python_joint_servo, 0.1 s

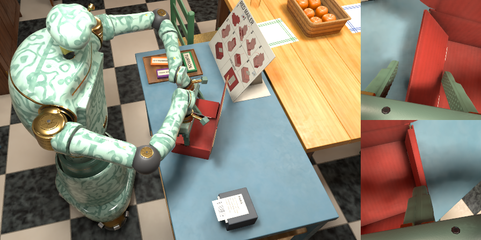R joints 95 16 -93 92 116 -124 127, 518 -84 85, 10 -28 -95, -15 -95 26, 0. L joints 91 38 -100 109 69 -79 97, 563 133 48, 49 -8 -87, -15 -99 1, 71. Torso joints 235. Base. Camera 558 -774 1213, -6 58 -82, 100 9 -1
right.servo_j([1.659, 0.275, -1.621, 1.605, 2.032, -2.167, 2.221])
right.gripper.move(0.000)
left.servo_j([1.595, 0.660, -1.738, 1.907, 1.205, -1.375, 1.685])
left.gripper.move(0.071)
torso.move(0.235)
base.move(0.000, 0.000, 0.000)

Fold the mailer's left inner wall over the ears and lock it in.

right.servo_j([1.643, 0.279, -1.619, 1.604, 2.009, -2.157, 2.213])
left.servo_j([1.597, 0.658, -1.738, 1.903, 1.208, -1.377, 1.682])
left.gripper.move(0.070)
